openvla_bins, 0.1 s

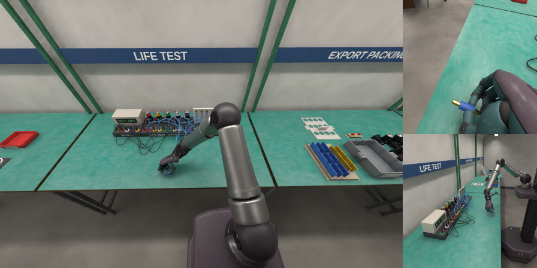R -209 242 804, -7 93 36, -99 -11 9, 0, tips 19 35 105, 19 56 107, 7 44 63, -10 41 57, -21 41 52. Base. Camera 782, 0 -67 -74

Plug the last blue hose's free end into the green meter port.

128 121 119 128 128 128 0 128 126 129 128 130 129 128 128 128 128 128 128 128 128 128 128 128 128
